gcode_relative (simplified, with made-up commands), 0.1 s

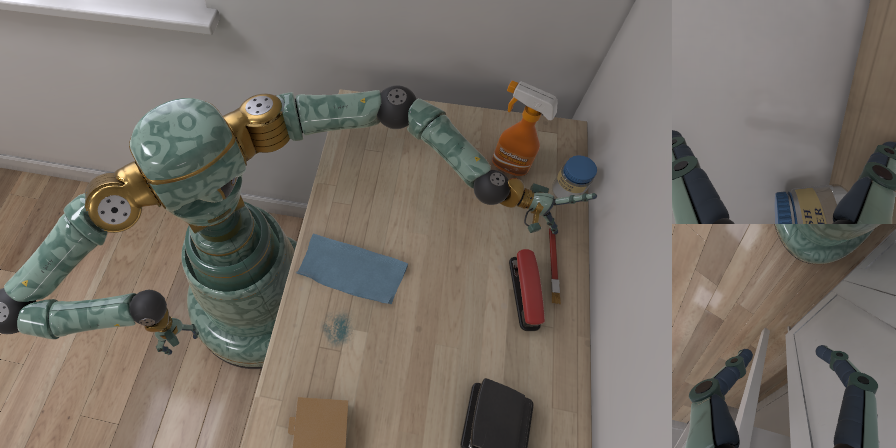R 280 -209 730, 15 1 -99, 0 100 1, 50, tips 0 -31 97, 0 30 97. L 575 556 954, 78 61 -13, -10 -9 -99, 83, tips 0 73 79, 0 -73 80. Camera 749 -55 1829, -42 22 -88, 54 84 -5

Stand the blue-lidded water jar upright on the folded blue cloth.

T2 G91 G1 X-9.8 Y0.8 Z-0.3 A-0.1 B0.4 C1.3 S83.2
